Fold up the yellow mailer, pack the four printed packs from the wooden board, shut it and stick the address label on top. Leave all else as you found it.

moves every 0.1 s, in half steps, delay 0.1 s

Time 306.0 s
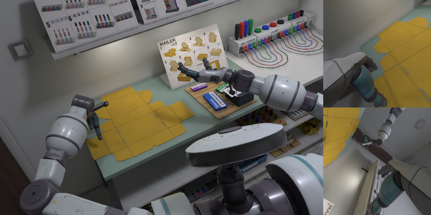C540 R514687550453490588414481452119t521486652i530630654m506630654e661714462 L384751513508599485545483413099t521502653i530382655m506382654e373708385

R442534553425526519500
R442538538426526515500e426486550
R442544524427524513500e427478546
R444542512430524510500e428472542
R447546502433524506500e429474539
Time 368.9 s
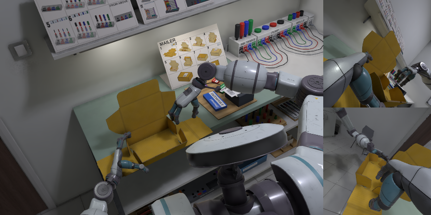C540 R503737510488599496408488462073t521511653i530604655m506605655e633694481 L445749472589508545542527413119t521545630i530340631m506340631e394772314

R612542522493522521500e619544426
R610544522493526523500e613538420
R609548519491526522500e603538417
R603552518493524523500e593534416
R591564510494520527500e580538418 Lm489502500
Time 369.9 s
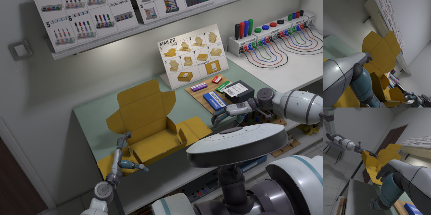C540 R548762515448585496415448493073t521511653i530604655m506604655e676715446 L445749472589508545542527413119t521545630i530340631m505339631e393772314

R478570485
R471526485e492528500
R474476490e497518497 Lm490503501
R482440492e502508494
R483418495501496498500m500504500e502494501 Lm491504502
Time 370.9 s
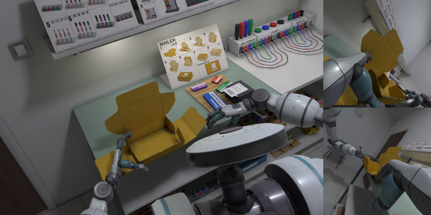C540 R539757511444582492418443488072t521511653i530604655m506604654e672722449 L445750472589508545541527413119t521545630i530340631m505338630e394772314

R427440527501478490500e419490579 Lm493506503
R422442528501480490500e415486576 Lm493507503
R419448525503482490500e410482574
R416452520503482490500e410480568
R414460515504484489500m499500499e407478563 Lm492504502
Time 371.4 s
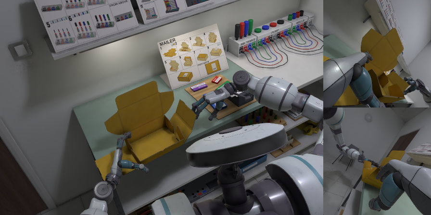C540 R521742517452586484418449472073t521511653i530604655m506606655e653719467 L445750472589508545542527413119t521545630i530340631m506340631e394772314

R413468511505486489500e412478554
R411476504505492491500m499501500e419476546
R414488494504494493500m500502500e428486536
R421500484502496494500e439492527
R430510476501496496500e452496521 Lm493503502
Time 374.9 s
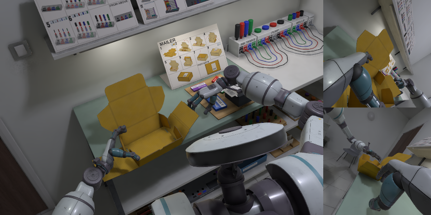C540 R520751537456588482418453468072t522512653i530605654m506604655e637722476 L438737476592507538538501408119t521544630i530340631m505340631e374742320

R512508516 L488494517494500498500
R506504508 L491494514
L493496508498500499500
hold
hold
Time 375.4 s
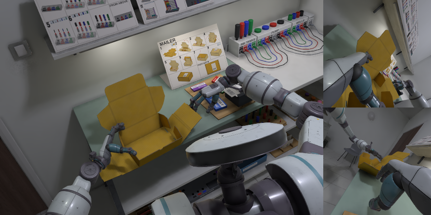C540 R523753540456588482418453468072t522512653i530605654m506604655e635723476 L436735480593507537537496407119t521544630i530340631m505340631e372739324

hold
hold
hold
R503498499 L502500501
hold
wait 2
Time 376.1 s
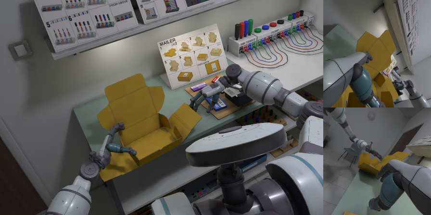C540 R523753540457588482418453468072t522512653i530605654m506604655e636723476 L436735480593507537537496407119t521544630i530340631m505340631e372739324

R500500500 L491508495498498499500
L483518493498496499500
L488526490498496499500
L499526491
L512520487500496500500
L521512486503494503500
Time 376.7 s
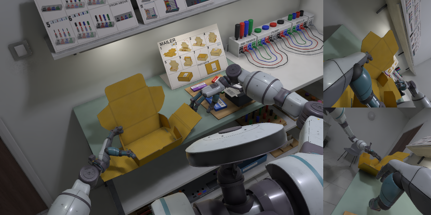C540 R523753540457588482418453468072t522512653i530605654m506604655e636723476 L434739478592507539539495408119t521544630i530340631m505340631e373740321

R496498499 L528514484509492505500
R492496498500498500500 L529520486517492507500
R485494495499496502500 L523528493524492512500
R479492493499496502500 L517532499527492513500m498501501e567622487
R475490492499496504500 L510532503524494512500m498501501e569618492
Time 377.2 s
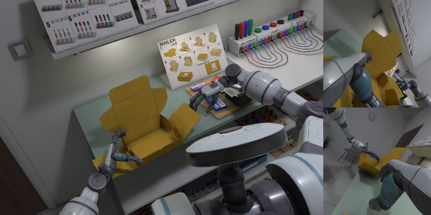C540 R522752540456588482418453467072t522512653i530605654m506604655e635723477 L440744475589508546545508411119t521544630i530340631m507339631e378749317

R477488493499496504500e487496507 L507530504517496507500e562594496
R483492495 L505524504508498502500m497501501e540556498
R488494498499498502500 L504516501e521526500
R494500498 L502512501t500501499m495502501e504506499
Lm494502501e498498499
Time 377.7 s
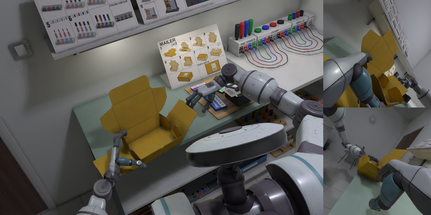C540 R517750538455587480421450465072t522512653i530605654m506604655e632722478 L441749476586508550547524415119t521544630i530340631m509339631e390769315

Lt500501500
Lm492502502
L499508502m492503502
R496498501 Lm491503502
R490492499 Lm491503501
R478482497 Lm491503501
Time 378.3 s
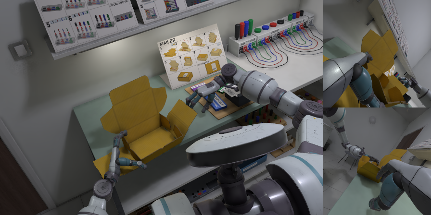C540 R517750538455587480421450465072t522512653i530605654m506604655e632722478 L441749476586508550547525415119t521545630i530340631m509339632e391769316

R466472494500498500500 Lm491503501
R455464488500496500500 Lm491503501
R450462485501494498500e472480514 Lm491503501
R447462483503492497500m500501499e467474517
R448464479504490495500e461474519 Lm491503501
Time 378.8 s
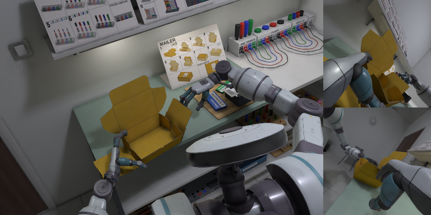C540 R508742535455587479421451463072t522512653i530605654m506604655e627720481 L441749476586508550547526415119t521545630i530340631m507340632e391770316

R445470474502490494500e459478519 Lm491503501
R446474471502490494500m500501500e461476517
R445480468504492493500
R445486468 Lm491502501
R444496466503496497500m500501501
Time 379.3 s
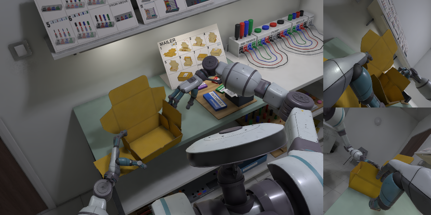C540 R495735528462590478422456455072t522512653i530605654m506604654e617714485 L441749476586508550547526416119t521545630i530340631m506340631e391770316

R447504469501496498500
R449512469501496498500e470502508
R454520473e477504505
R463522478500498500500e482506503 Lm491503501
R474520483 Lm491503501
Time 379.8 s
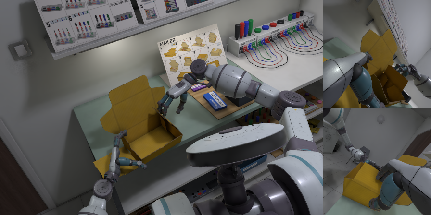C540 R482736520464591478423458452071t522512653i530602654m506605655e610714487 L441749476586508550547526416119t521545630i530340631m506340631e391770316

R484514491i499503501m500499500 Lm491503501
Lm491502500
Ri500503500
Ri500503500
Ri500503500
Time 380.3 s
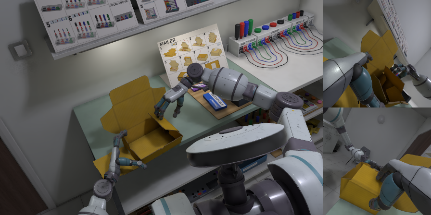C540 R479738518464591477423458452071t522512653i529603655m506604655e608715487 L441749476586508550547526416119t521545630i530340631m506339631e391770316

Ri500503500 Lm491503501
L497510501494498492500t500496502i500505504m498504504
L494510498494494492500t500493506i500508507m500507507
L494510498494494492500t500495506i500511510m500510510
L494506500494496494500t500502498i500511509m498513511
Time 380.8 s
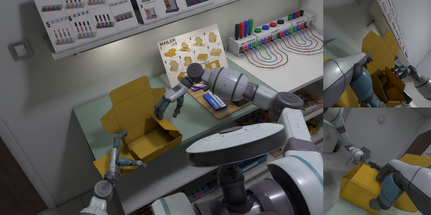C540 R479738518464591477423458452072t522512653i530605655m506604655e608715487 L441749476585508552549526417119t522542632i530344634m508341633e391770315

L493504502i500511509m496514511
L493504502i500511508m495514510
L493506502i500511508m495514509
L493506502i500506504m495513508
L493506502i500506503m495508504
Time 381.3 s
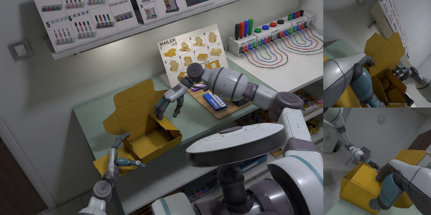C540 R479738518464591477423458452072t522512653i530605655m506604655e608715487 L438748476584508554551525417119t522544630i530363650m510358649e390768314

L492506504t500497502i500505502m496504500
L492506504t500492506i500509503m496506500
L492506504t500487509i500513504m496507501
L492506504t500486509i500513503m496508502
L492506506t500485509m496509503
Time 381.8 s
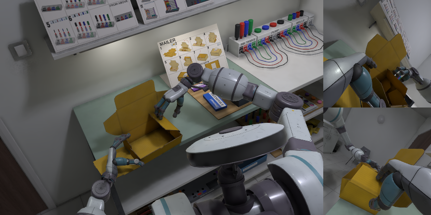C540 R479738518464591477423458452072t522512653i530605655m506604655e608715487 L437748476584507554550525417119t522535637i530376655m510367651e391769314

Ri501501500 L492506506t500492506i500505502
L493506508t499498501i500500501
L494506506t499495501i500505500m496509501
L494508506
Lt500492503i500505500m496507501
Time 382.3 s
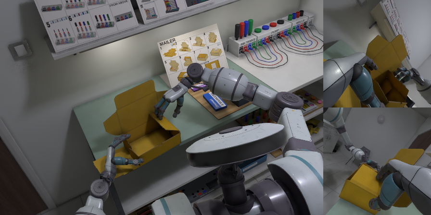C540 R479738518464591478423458452072t522512653i530605655m506604655e608715487 L435748477584507554551525417119t522524645i530385656m510375654e390769315

L496508505i500502500
Ri499500500 Lt500498502i500500499
L499508504t500501500i500498499
hold
R497504501i500499500
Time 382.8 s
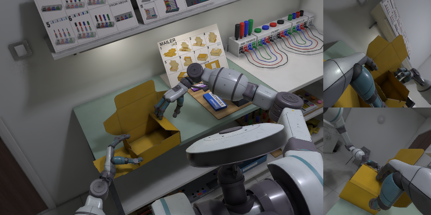C540 R479738518464591477423458452072t522512653i530605655m506604655e608715487 L435748478584507554551525417119t521522646i530387655m510378654e391769315

R494510500 Lt500501500
R489520496 Li500499499
R482538492 Lt500501500i500482497m496489499
R478550489i499499500
R482558490504500495500m500501500e492514500
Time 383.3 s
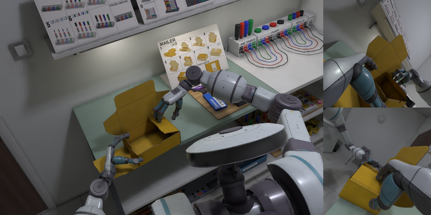C540 R476743516464591478423458452072t522512653i530604655m506603655e607717487 L435748478584507554551525417119t521523646i530375654m510373654e390769315

R487552494507500492500e496498501 Lt500496503i500496499m497496499
R494538498507500490500e495492503 Lt500497503
R498524499505500489500i501500500 Lt500492504m496499499
R501512503 Lt500491504m495500500
Lt500491503m492501500
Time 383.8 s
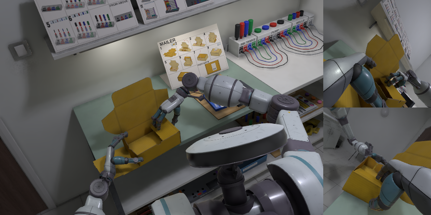C540 R475752515471594482421465450072t522512653i530604655m506605654e605718487 L435748477584507553550525417119t521520649i530367652m511365652e390769315

Lm494501501
Rm500499500 Lm493502501
Lm492503501
Lt500496501
Lm491503501
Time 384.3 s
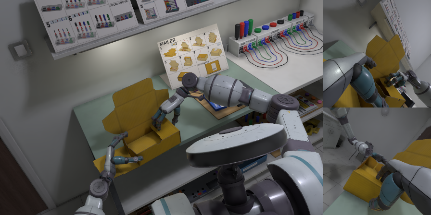C540 R475752515471594482421466450073t522512653i530604655m506605655e605718487 L435747477584507553550525417119t522516650i530367652m509365653e390769315

Rm500498500 L499502502500500500500m491504500
hold
Lt499497501
Lt499498501
R499502502i499499500
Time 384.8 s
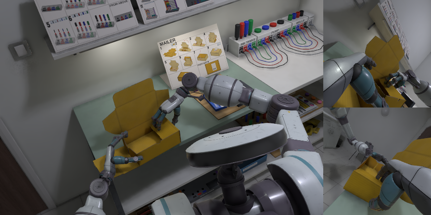C540 R475752515471594482421466450072t522512653i530604655m506605655e605718487 L435747477584508554550528418119t522516651i530367652m504367653e391770315

Lm496501501
L499512504494500494500m497501501
R499504502 L498518506488500490500
R499504504500502500500 L498520506487502490500t500498500
Ri501500500 L498520506
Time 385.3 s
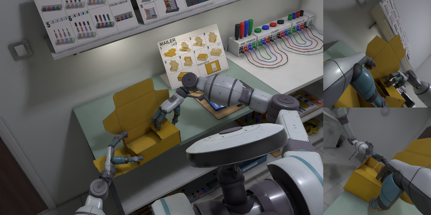C540 R475752515471594482421466450072t522512653i529604655m506604655e605718487 L435747477584507554550525417119t521516651i530367652m508366653e391769315

L498518506
Rm500498499
Ri500499500 Lm491502500
Rt500502500i500498500m500499500 Lt500501500i500502501m493504501
R499506504501500496500t500505500i500499500 L498506506i500505502m496506501
R497508503502500494500t500505500m500500501 L498496506i500509502m496509501
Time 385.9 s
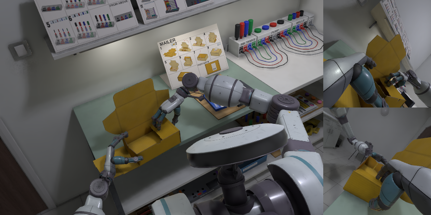C540 R475752515470594482420465451072t522512653i530604655m506604654e605718487 L435748478584508553550524417119t522516650i530368652m509367653e390769316

R497508503505500491500t500505500 L497480503i500510502m496511501
R499510502508500488500t500504500 L496464501492506493500i500509501m497510501
R499508502509500486500t500504500 L492452498489512495500i500508500m499510501
R497510501509502486500t500503500 L487450494489518496500i500509500m500510500
R497512501509502486500t500503500 L482460490484524497500i500510500m500511500
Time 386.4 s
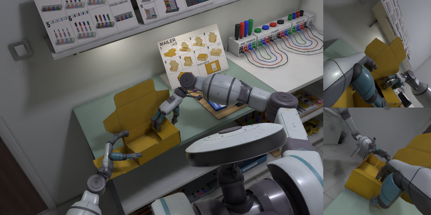C540 R475754516478597486418474449065t522519653i530604655m506605655e604715488 L434741478587507550548519414115t522517650i530382655m506381655e383759317

R499512502509500486500 L479470487482530498500i500510500m500511500e470450516
R501510503509500486500t499502500 L478474485482532498500t500494502i500501500m500501500e473452521
R501508503508500488500t499502500 L478478483482534498500t500482505i500506500m500502499e477462528
R503508503508500488500t500502500 L480480483481536500500t500498502i500501500m500503500e480470531
R503508503507500490500t500502500 L479482485481536500500t500500501i500503500
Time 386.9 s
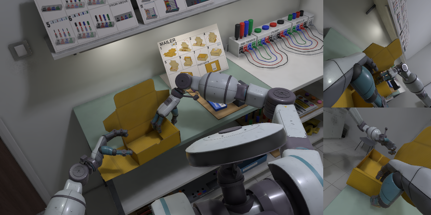C540 R475756517489599493415487448062t521522653i530604655m506605655e601710489 L430733473596511525525504403098t522510652i530393655m506391654e376747321

R503508503505500491500t500502500 L479484487486534506500t500500499
R505510504504500493500t500502500 L480490490492532512500t500492501
R505506506504498495500t500502500 L482492492498530518500t500490500
R506506506t500502500 L482498492504530522500t500490500
R506506506501498496500e497490501 L483500493507530525500t500490500
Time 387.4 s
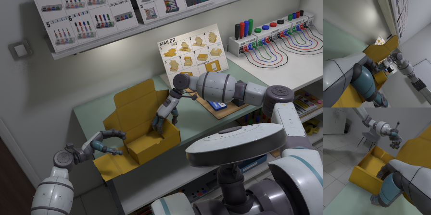C540 R477758518496600497415495448059t521525653i530604655m506605655e600707490 L425730468598519496497494400087t522503654i529395655m506395655e373743332

R506508506501500496500t500502500 L485502495509530526500t500490500
R504504508503500497500t500497500 L485502495511530526500t500496500i500504499m500502499
R505506506503500497500t500503499i500496500m500497499 L485504493513528527500t500487500i500511499m500506499
R505504506503498497500 L491502495512528529500t499500500i500499500m499500500
R505504504501498496500 L500500500512528529500t500499500m500498501
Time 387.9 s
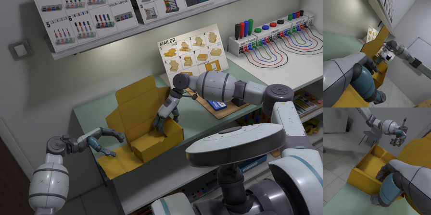C540 R478759519498600499415498447058t521526653i530603655m506604655e599706490 L420731465588541475473499404070t522490654i529400654m506398654e372743346

Rt500503500i500497500m500498500 L515500507514526528500
L532500512516522528500
Ri500497500 L551498518520520529500e504492547
Rt500503500i500496500m500498500 L562494522523520528500e507492550
Rt500505500 L570494524523520528500
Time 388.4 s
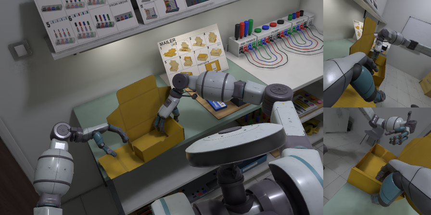C540 R479760520500600500416500446052t522528653i530601655m506602654e599706490 L425733467568565465453502412072t522488654i530396655m506396655e373741359

R500502500t500506499i500495500m500497500 L572496525523518528500
Rt500507499i500494500m500497500 L573496527525518527500
Rt500508498i500494499m500496499 L572494525525518527500
Rt501509498i500494499m500496499 L574496525525518527500
Rt501509498i500494499 L572498525525518527500
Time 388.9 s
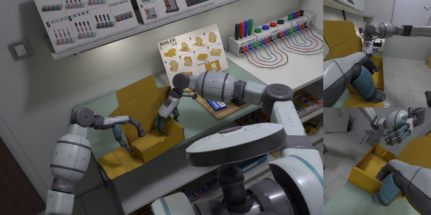C540 R479760520500600500416500446045t521532652i530596655m506598654e599705490 L442732473544585471438506422072t522488654i530396655m506396655e377741373

Rt501509498i500494499m500497500 L572498525523518526500
Ri499493499m500497500 L573496523523516526500
Rt500508499i499493499m500496500 L574498523525516527500e520488557
Rt500508499i500492500 L574500525523518526500e521486559
Rt500509498i500492499m500497499 L570504532520516523500
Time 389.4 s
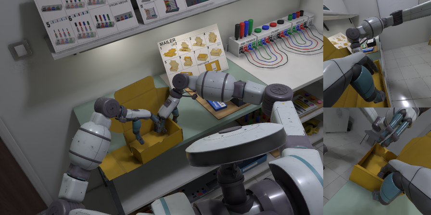C540 R479760520500600500416500446032t522539651i529591654m506593653e599706490 L459732480518597485425504433072t522488654i530396655m506396655e382739388

Rt500509498i500492499m500496500 L567510542517512518500
Rt500510498i500491499m500495500 L557516547513508512500
Rt501511497i500490498 L548518548508506509500
Rt501513496i500488497m500495499 L533516542
Rt501514496i500487497m500494499 L522512530
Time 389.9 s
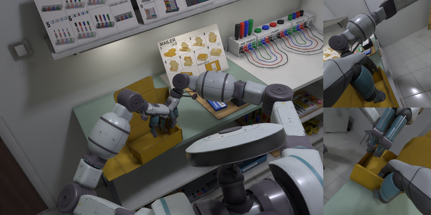C540 R479760520500600500416500446025t522543651i530588654m506589654e599706490 L474735491502600497419500442072t522488654i530396655m506396655e391738404

R501500496t501515496 L509506511503500499500
R502500492500502500500t501516495i500487497 L505502497503502499500
R505498491t501518494i500486497m500494498 L502500492
R504498493500502500500t501519494i500485497m500493498 L502500492
R503500497
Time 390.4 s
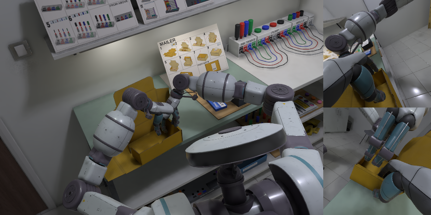C540 R479760519500600500415500447022t522544652i530586654m506587654e600706490 L477737494502600498418500443072t522488654i530396655m506396655e393739407

hold
Rt501518493i499485496m500492498 L500500500
hold
hold
R502500501499500504500
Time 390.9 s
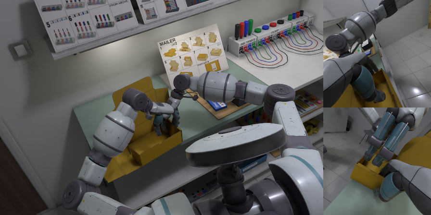C540 R480760518500600500415500447014t522548651i530582654m506583653e601706490 L477737494502600498418500443072t522488654i530396655m506396655e393739406

R502500501496500507500
R504500501493500508500
R501500503493500510500
R501500503495500509500
R500500500496500505500t502514495i500488496m500494498
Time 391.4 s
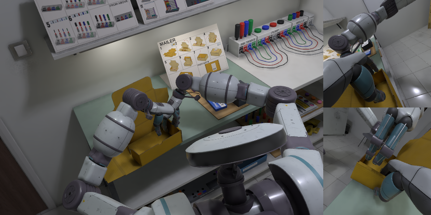C540 R480760518494600496415493448011t522550650i529581653m506582653e603709489 L477737494502600498418500443072t522488654i530396655m506396655e393739406

hold
R498500499503500497500
R498500499506500494500t501511497i500489497m500495498
R498500499507500490500
R499500497505500489500m500496499
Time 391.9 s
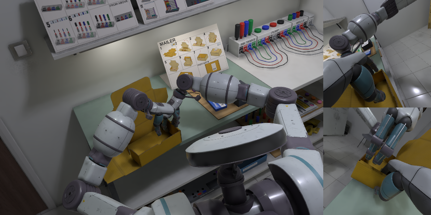C540 R480760519494600496415493448005t522553649i530578653m506580652e603709489 L477737494502600498418500443072t522488654i530396655m506396655e393739406

R498498499505500491500t501511496i500489497e489480503
Rt501512496m501496500
Ri500488497m501495499
Rt501513495
Rt501514495m500494498
